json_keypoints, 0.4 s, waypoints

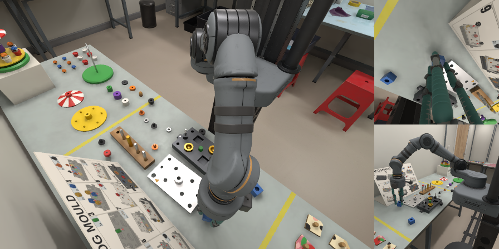R 528 262 56, 1 0 -100, 100 -4 1, 38. Base. Camera 694 293 657, -48 -41 -78, -67 74 3
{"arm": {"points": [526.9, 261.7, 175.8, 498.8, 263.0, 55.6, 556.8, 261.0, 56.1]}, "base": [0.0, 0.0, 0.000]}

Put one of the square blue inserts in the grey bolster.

{"arm": {"points": [419.3, 158.1, 202.5, 397.2, 167.8, 82.5, 441.4, 147.5, 82.6]}, "base": [0.0, -0.1, 0.000]}
